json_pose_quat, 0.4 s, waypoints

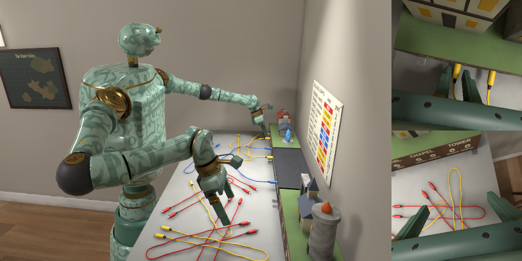R 463 -361 173, 38 -1 -93, -2 -100 0, 110. L 614 535 46, 42 0 -91, -2 -100 -1, 21. Base. Camera 517 -972 641, -20 91 -36, 98 20 -5
{"right": {"position": [0.463, -0.361, 0.173], "rotation": [0.002, 0.981, -0.008, 0.193], "gripper": 0.110}, "left": {"position": [0.614, 0.535, 0.046], "rotation": [0.002, -0.977, 0.008, -0.215], "gripper": 0.021}, "base": [0.000, 0.000, 0.000]}

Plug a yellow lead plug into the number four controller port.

{"left": {"position": [0.585, 0.538, 0.078], "rotation": [0.022, -0.973, -0.081, -0.213]}}
